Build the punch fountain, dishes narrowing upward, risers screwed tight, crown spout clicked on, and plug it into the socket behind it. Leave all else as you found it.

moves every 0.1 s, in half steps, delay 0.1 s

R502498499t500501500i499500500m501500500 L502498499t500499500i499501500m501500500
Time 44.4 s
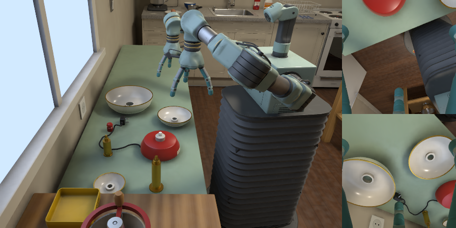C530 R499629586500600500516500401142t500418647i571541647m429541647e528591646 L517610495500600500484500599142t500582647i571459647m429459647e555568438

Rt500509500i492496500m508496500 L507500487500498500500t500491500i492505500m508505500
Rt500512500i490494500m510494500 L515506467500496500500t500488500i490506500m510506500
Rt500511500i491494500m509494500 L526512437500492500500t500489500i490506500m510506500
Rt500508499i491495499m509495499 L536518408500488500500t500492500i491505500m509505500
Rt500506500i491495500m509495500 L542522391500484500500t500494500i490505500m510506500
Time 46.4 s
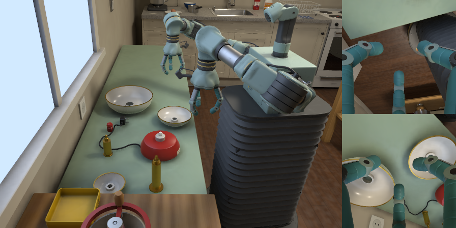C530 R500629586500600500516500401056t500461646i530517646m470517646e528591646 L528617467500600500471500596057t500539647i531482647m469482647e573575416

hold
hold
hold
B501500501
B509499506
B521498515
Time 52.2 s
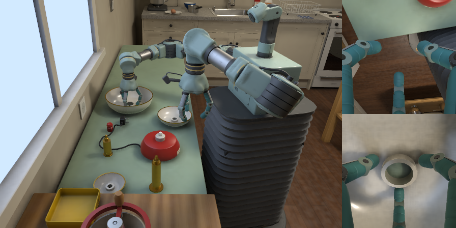C530 R444678585500600500573500432064t500460647i535520646m466520647e497614632 L518617457500600500463500593060t500538647i533481647m468481647e568575411

Ri500500501
hold
Rt500505500i496498501m504497500
hold
Rt500505500i495497500
R502498500t500505500i495497500m504498500
Rt500505500i495497500m504498500
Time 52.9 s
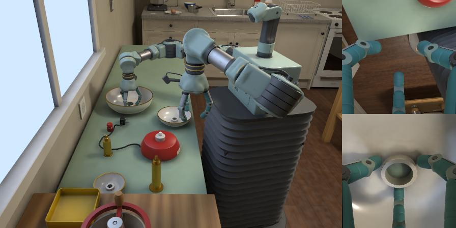C530 R444678585500600500573500432056t500464647i532519647m469518647e497614632 L518617457500600500463500593060t500538647i533481647m468481647e568575411

Rt500505500i495497500m504498500
Rt500502500i495497500m501500500
Rt500502499i498499499m502499499
Rt500511496i486492495m514492495
Rt500520492i476486488m525486489
Rt500525489i470483483m530482484
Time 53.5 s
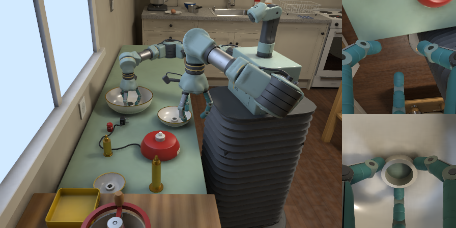C530 R444678585500600500573500432047t500469646i527516646m472516646e497614632 L518617457500600500463500593060t500538647i533481647m468481647e568575411

Rt500524490i471483484
Rm529483485
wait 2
R505472497500498500500 L509498480500494500500
R509446490500494500500 L517498457500488500500
R523416458500488500500 L526498430500478500500
R540402425500480500500 L534498416500474502500
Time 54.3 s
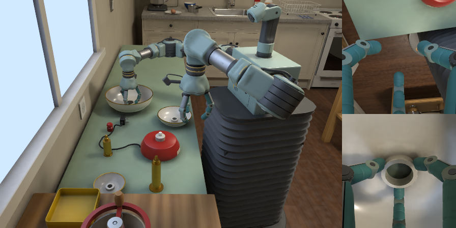C530 R445674585500600500574500433046t500470646i526515646m472516646e497613632 L519617454500600500459500591060t500538647i533481647m468481647e570575410

R556404392500474500500 L531498419500476502500
R565414374500472500500 L525498432500480500500
R569426365500470500500 L515498458
R570436361500468500500
R573444360502466500500
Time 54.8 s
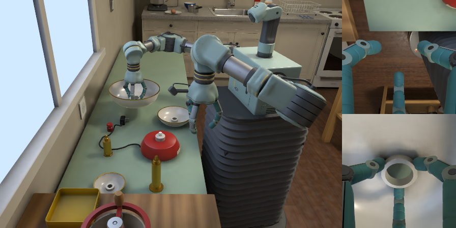C530 R457656560500600500586500450046t500470646i526515646m472516646e493601620 L523617440500600501447500585060t500538647i533481647m468481647e581578404

R573450358502464500500
R576456356500464500500
R576460354500464500500
R576464354500466500500
R576470354500466500500
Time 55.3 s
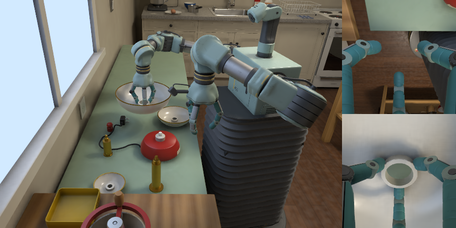C530 R472648530499600501596501472046t500470646i526515646m472516646e489595597 L523617440500600500447500584060t500538647i533481647m468481647e581578404

R576476354500466500500
R576486354500466500500
R574498356500470500500
R571514365500472500500
R555534396500478500500
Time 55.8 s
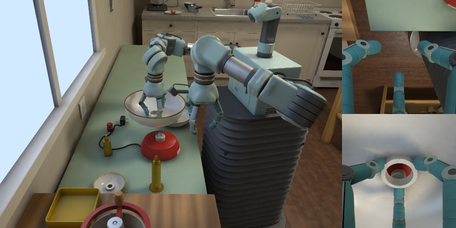C530 R486646500499600502600501495046t500470646i526515646m472516646e492592569 L523617440500600500447500585060t500538647i533481647m468481647e581578404

R538548431500484502500
R519552466498490501500e504550462
R509546488e498546483
R504530499
hold
